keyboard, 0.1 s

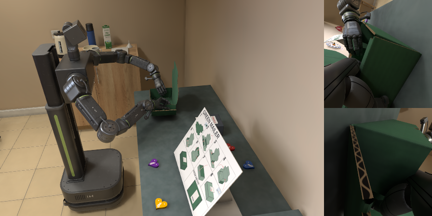R 15 854 1366, 89 43 11, -12 0 99, 0, tips 13 35 104, 17 46 106, 4 44 106, -11 43 103, -24 41 92. L -23 872 1581, 44 89 -11, 0 13 99, 16, tips 14 -28 103, 17 -57 104, 3 -57 104, -10 -57 101, -23 -61 91. Base. Camera 1662, -2 53 85, 100 3 0

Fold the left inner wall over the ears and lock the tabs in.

L> i1 q1 z3 thumb 0 2 0 index 0 -2 0 middle 0 -2 0 little 0 -2 0
